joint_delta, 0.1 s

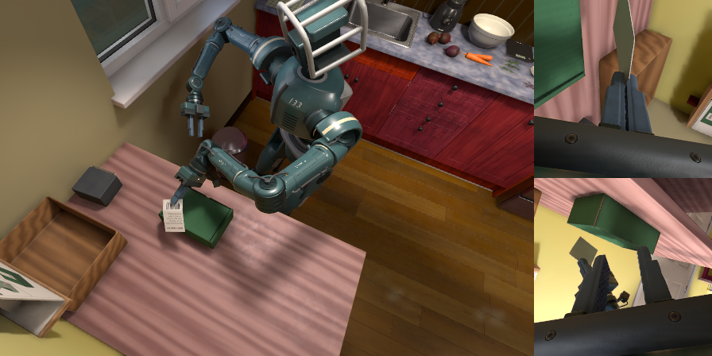R joints 60 78 -83 120 130 -25 -101, 414 -171 132, 33 82 -47, -86 6 -50, 30. L joints 95 19 -111 100 35 -90 23, 583 111 171, 78 34 -52, 48 20 85, 0. Torso joints 445. Base. Camera 575 600 1047, -31 -43 -85, -88 46 9

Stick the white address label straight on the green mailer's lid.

R499501500500501500498500 L500499500499500500500500 B493511549
